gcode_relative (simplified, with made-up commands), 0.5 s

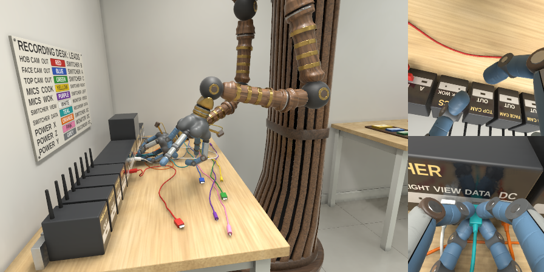R 685 -42 44, 92 0 -39, -25 -78 -58, 14, tips 0 -16 178, 14 0 177, -1 18 180, -18 2 179. L 503 332 130, 42 0 -91, -78 50 -37, 33, tips 0 26 163, 146 0 158, 0 -26 163, -144 0 160. Base. Camera 535 1170 436, -14 -96 -25, -99 15 -3

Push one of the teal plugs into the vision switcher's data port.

T1 G91 G1 X9.4 Y-0.5 Z0.2 A0.0 B0.0 C0.0 S0.0
T2 G91 G1 X-0.8 Y0.0 Z0.4 A0.0 B0.0 C0.0 S32.9
